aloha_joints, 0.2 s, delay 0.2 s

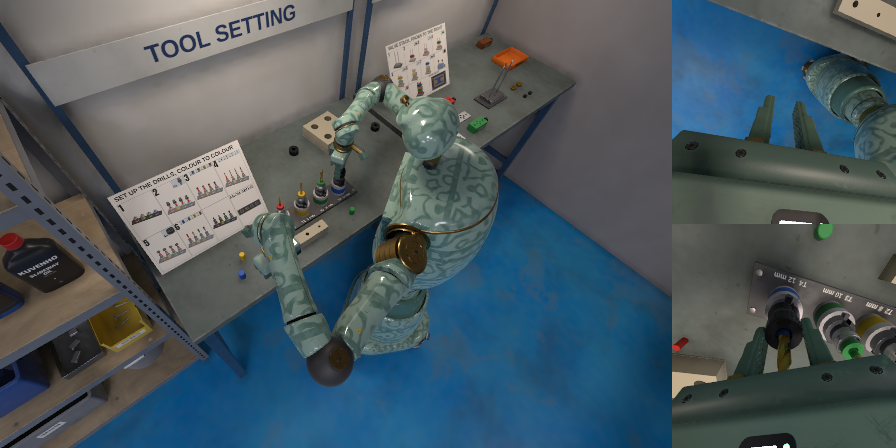R joints 92 45 -84 132 -131 116 49, 359 -157 129, 1 0 -100, 1 100 0, 41. L joints 127 79 -98 126 154 -130 70, 353 354 242, 0 0 -100, -43 -90 0, 24. Torso joints 318. Base. Camera 133 690 1069, 14 -54 -83, -94 -34 7
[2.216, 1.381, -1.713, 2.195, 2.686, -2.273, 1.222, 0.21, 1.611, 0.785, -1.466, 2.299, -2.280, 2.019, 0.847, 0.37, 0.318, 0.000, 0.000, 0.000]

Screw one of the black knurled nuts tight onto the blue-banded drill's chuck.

[2.217, 1.381, -1.713, 2.196, 2.687, -2.273, 1.222, 0.21, 1.476, 0.768, -1.322, 2.298, -2.407, 2.174, 1.705, 0.28, 0.318, 0.000, 0.000, 0.000]
